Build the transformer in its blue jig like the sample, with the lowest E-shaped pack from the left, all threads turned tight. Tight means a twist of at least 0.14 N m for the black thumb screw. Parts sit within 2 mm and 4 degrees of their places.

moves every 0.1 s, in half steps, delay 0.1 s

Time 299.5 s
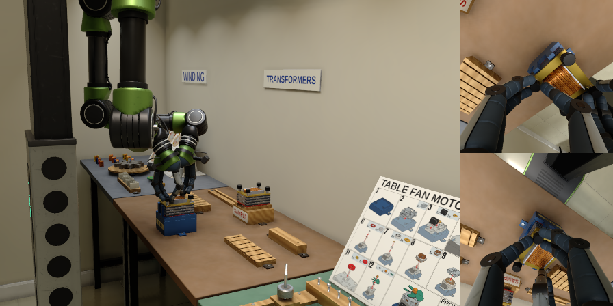C510 R456597602502600505409499541010t500486645i512513647m488514647e445532521 L466597625495600503463501407010t500516646i512489647m488487647e390535644

R499500502500378500500i500500499 L500500500500378500500i500497500m500497500
R499500502500366500500t500501500 L500498500500366500500i500498500m500498500
R499500502503360499500t500501500 L500498500500360500500i500497500
R499498502503364499500 L502498501499364497500i500497500
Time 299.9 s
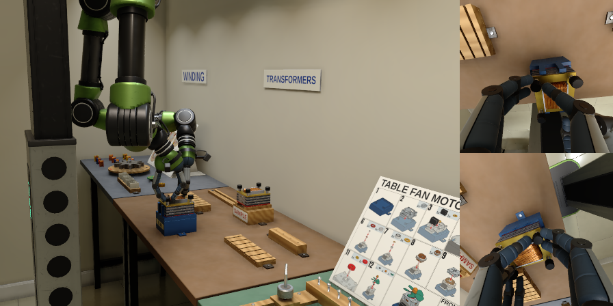C510 R456597602497600503403498474013t500484645i512514646m488515647e445529512 L466597625494600500531502405016t500518645i512486646m488484647e380534644

R497498501504374500500 L501498503499374497500
R498496504504390500500t500498501i500497501m500494500 L501498503500390496500t500496500i500504500m500506499
R499498506504412500500 L500498500500412496500i500504500
R500498504504442500500i500496501m500494500 L500498500499442497500t500496500i500504500m500505500
